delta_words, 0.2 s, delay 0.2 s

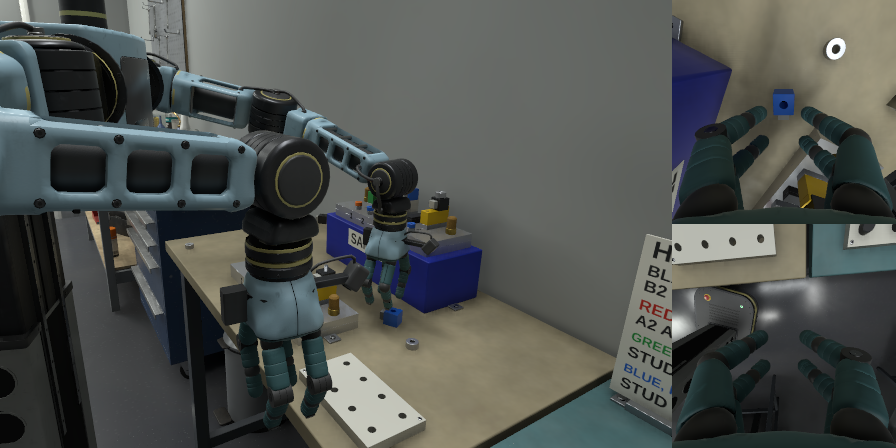R -47 297 383, 0 100 0, 47 0 -88, 32, tips 19 -24 131, 19 24 131, -19 24 131, -19 -24 131. L 101 383 783, 0 100 0, -51 0 -86, 35, tips 19 25 131, 19 -26 131, -19 -25 131, -19 25 131. Base. Camera 1288, 1 30 95, 100 -2 0

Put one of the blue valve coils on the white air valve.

R right 0 close 1t500500500i500500500m500500500r500500500 L down 25 close 3t500498500i500503499m500502500r500498500 B500500500
